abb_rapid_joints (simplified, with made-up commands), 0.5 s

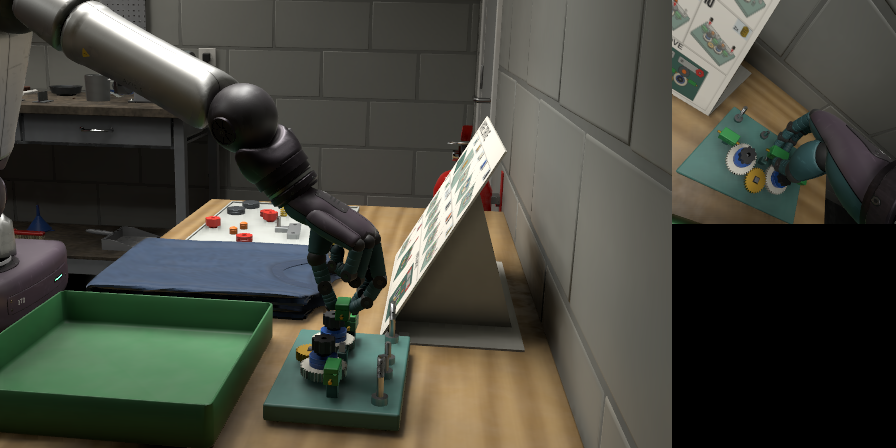R joints 36 35 17 79 9 33 -30, 646 -208 106, 0 0 -100, 100 -2 0, 12, tips 15 33 125, 24 59 126, 6 60 125, -10 43 56, -22 42 51. Torso joints 566. Base. Camera 733 -1094 412, -11 97 -24, 99 11 2
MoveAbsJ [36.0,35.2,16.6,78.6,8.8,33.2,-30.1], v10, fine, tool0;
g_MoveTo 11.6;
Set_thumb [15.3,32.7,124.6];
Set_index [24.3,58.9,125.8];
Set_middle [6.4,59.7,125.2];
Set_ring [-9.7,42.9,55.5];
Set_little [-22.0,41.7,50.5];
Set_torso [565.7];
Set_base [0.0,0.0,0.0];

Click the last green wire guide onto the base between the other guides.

MoveAbsJ [35.5,34.7,15.7,79.8,9.0,31.3,-28.3], v10, fine, tool0;
g_MoveTo 0.0;
Set_thumb [15.5,44.6,120.7];
Set_index [23.2,52.2,123.8];
Set_middle [5.5,55.6,124.1];
Set_ring [-9.8,43.1,55.3];
Set_little [-21.5,41.7,50.9];
